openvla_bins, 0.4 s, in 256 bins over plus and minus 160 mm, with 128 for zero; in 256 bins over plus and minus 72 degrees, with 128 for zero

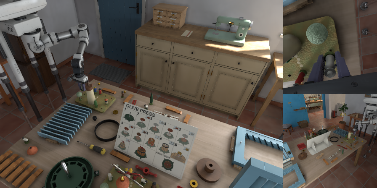R -455 -42 1414, -2 77 64, -90 -30 33, 25. Base. Camera 972, 2 -77 -64

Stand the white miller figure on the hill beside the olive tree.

128 130 129 128 128 128 47 128 128 128
